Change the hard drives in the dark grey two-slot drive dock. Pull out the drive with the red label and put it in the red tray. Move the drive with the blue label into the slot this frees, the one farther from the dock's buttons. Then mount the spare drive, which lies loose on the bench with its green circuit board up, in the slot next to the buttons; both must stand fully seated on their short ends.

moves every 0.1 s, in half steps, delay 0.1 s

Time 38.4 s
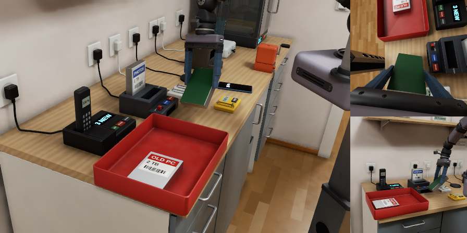C527 R528618539503597475423518561102e581505529

R499488504527508477500
R501490504529508479500
R503494505528508481500
R505496505528508481500
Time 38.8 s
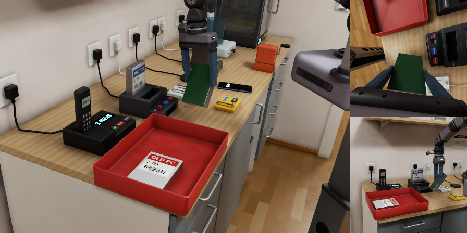C527 R528617540518598495429516569102e577506522

R503500505529508479500
R504504503528508481500
R504508501530510481500
R506514499530510481500
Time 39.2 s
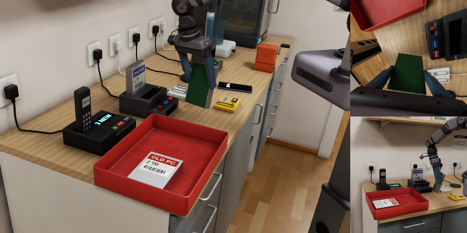C527 R529618541533593515436510576102e571514515

R509522498530508481500
R511528496528506483500
R509530496523506486500
R507528495514504491500
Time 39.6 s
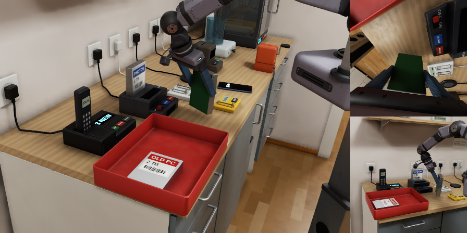C527 R531624540545584531441502581102e565526510

R505518497507502495500
hold
hold
hold
